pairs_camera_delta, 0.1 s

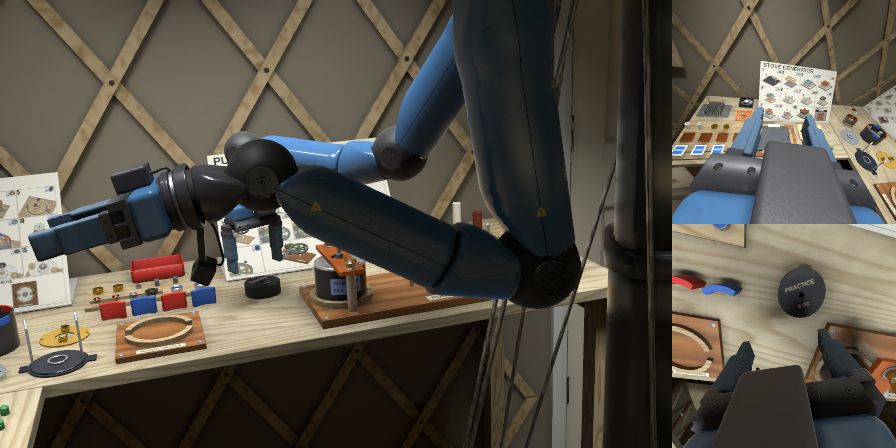R -162 73 1453, 7 96 26, 80 -21 56, 92. L -291 12 746, -96 28 -2, -10 -25 96, 56. Base. Camera 531, -7 -96 -26

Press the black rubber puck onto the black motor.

R: position x=+2 y=+11 z=+47 rotation rx=-0.3 ry=-4.8 rz=-1.3 | L: position x=+0 y=+0 z=+0 | base forward=+0 left=+0 turn_left=+0.0
